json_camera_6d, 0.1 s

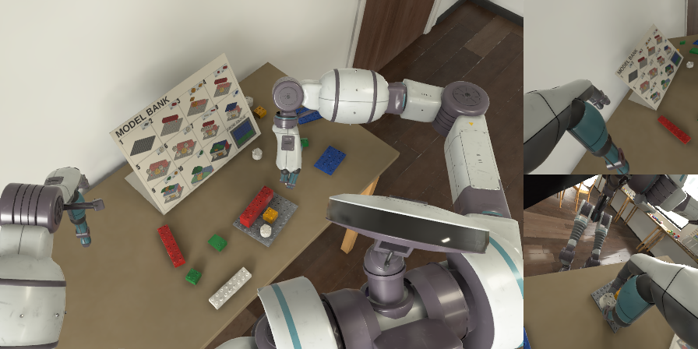R 80 8 1354, 0 55 84, -8 84 -54, 12, tips 21 35 153, 23 81 154, 9 55 79. L -394 80 1035, 0 55 84, 27 80 -53, 119, tips 22 14 152, 30 -130 154, 6 -130 154. Base. Camera 1240, 0 -55 -84
{"right": {"position": [0.080, 0.008, 1.354], "rotation": [0.997, 0.065, -0.043, -0.078, 0.836, -0.543], "gripper": 0.012, "thumb": [0.021, 0.035, 0.153], "index": [0.023, 0.081, 0.154], "middle": [0.009, 0.055, 0.079]}, "left": {"position": [-0.394, 0.080, 1.035], "rotation": [0.962, -0.229, 0.152, 0.275, 0.803, -0.529], "gripper": 0.119, "thumb": [0.022, 0.014, 0.152], "index": [0.030, -0.130, 0.154], "middle": [0.006, -0.130, 0.154]}, "base": [0.000, 0.000, 0.000]}

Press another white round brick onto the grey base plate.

{"right": {"position": [0.067, 0.050, 1.345], "rotation": [0.986, -0.143, 0.084, 0.165, 0.821, -0.546], "gripper": 0.000, "thumb": [0.024, 0.056, 0.147], "index": [0.026, 0.062, 0.148], "middle": [0.009, 0.055, 0.079]}, "left": {"position": [-0.394, 0.080, 1.035], "rotation": [0.962, -0.229, 0.151, 0.275, 0.803, -0.528], "gripper": 0.119, "thumb": [0.022, 0.014, 0.152], "index": [0.030, -0.130, 0.154], "middle": [0.006, -0.130, 0.154]}, "base": [0.000, 0.000, 0.000]}
